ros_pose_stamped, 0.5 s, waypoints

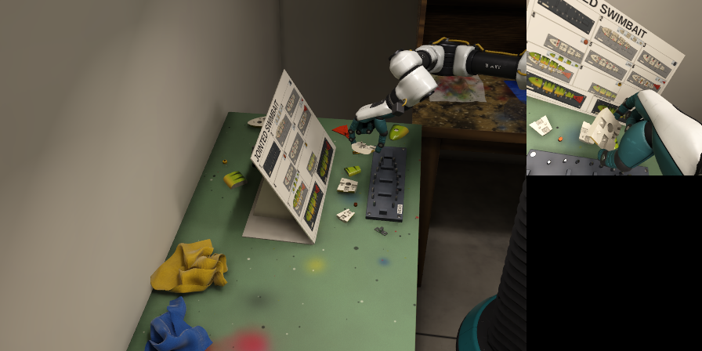R 439 -434 160, 14 1 -99, 50 -86 6, 35, tips 15 12 124, 16 78 126, 7 45 63, -10 43 56, -22 42 51. Base. Camera 1415 643 1226, -40 -67 -63, -83 55 -5
pose: {position: {x: 0.4388, y: -0.4336, z: 0.1598}, orientation: {x: 0.962, y: 0.263, z: 0.069, w: 0.013}}
gripper: {position: 0.0349}
thumb: {thumb_x: 0.0152, thumb_y: 0.0115, thumb_z: 0.1243}
index: {index_x: 0.0155, index_y: 0.0782, index_z: 0.1255}
middle: {middle_x: 0.0066, middle_y: 0.0447, middle_z: 0.0628}
ring: {ring_x: -0.0103, ring_y: 0.0431, ring_z: 0.0557}
little: {little_x: -0.0220, little_y: 0.0418, little_z: 0.0510}
base: {forward: 0.0000, left: 0.0000, turn_left: 0.000}

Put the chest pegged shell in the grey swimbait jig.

pose: {position: {x: 0.3952, y: -0.4002, z: 0.0685}, orientation: {x: 0.905, y: 0.421, z: -0.043, w: 0.041}}
gripper: {position: 0.0193}
thumb: {thumb_x: 0.0164, thumb_y: 0.0258, thumb_z: 0.1232}
index: {index_x: 0.0159, index_y: 0.0654, index_z: 0.1237}
middle: {middle_x: 0.0066, middle_y: 0.0442, middle_z: 0.0630}
ring: {ring_x: -0.0106, ring_y: 0.0425, ring_z: 0.0558}
little: {little_x: -0.0215, little_y: 0.0418, little_z: 0.0512}
